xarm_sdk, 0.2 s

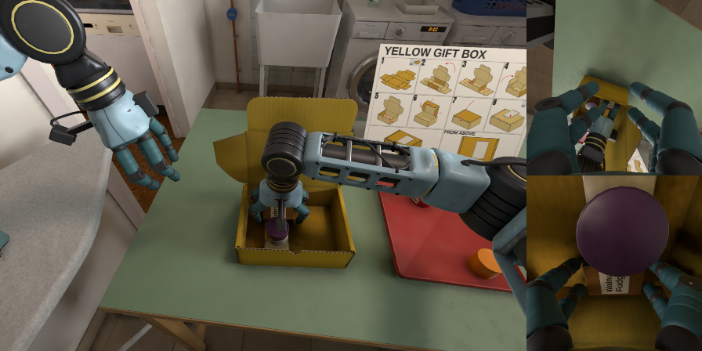R 453 -19 25, 16 0 -99, 0 100 0, 77, tips 18 -47 131, 19 46 131, -19 46 131, -19 -46 131. L 413 185 200, 1 -26 -97, 94 33 -8, 35, tips 19 26 131, 19 -25 131, -19 -25 131, -19 25 131. Base. Head 2 47. Camera 133 4 492, 68 3 -73, 4 -100 0
right.set_servo_cartesian([453.1, -19.4, 24.7, 179.9, 9.0, 179.9])
right.set_gripper_position(585)
right.move_thumb(18.1, -46.8, 130.8)
right.move_index(18.6, 46.3, 131.3)
right.move_middle(-18.6, 46.0, 131.0)
right.move_ring(-18.6, -46.4, 131.0)
left.set_servo_cartesian([413.4, 184.5, 200.0, -175.0, 14.3, 110.7])
left.set_gripper_position(266)
left.move_thumb(18.6, 25.8, 130.7)
left.move_index(18.6, -25.4, 131.1)
left.move_middle(-18.6, -25.3, 131.3)
left.move_ring(-18.6, 25.4, 131.1)
base.move(0.0, 0.0, 0.0)
head.move(2.2, 47.1)

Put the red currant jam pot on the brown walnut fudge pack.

right.set_servo_cartesian([451.1, -29.9, 80.4, 179.9, 9.1, 179.9])
right.set_gripper_position(483)
right.move_thumb(18.1, -37.3, 130.8)
right.move_index(18.6, 38.3, 131.3)
right.move_middle(-18.6, 37.5, 131.0)
right.move_ring(-18.6, -37.4, 131.0)
left.set_servo_cartesian([413.3, 184.5, 200.0, -175.1, 14.2, 110.6])
left.move_thumb(18.6, 25.9, 130.6)
left.move_index(18.6, -25.9, 131.4)
left.move_middle(-18.6, -25.6, 131.3)
left.move_ring(-18.6, 25.9, 131.4)
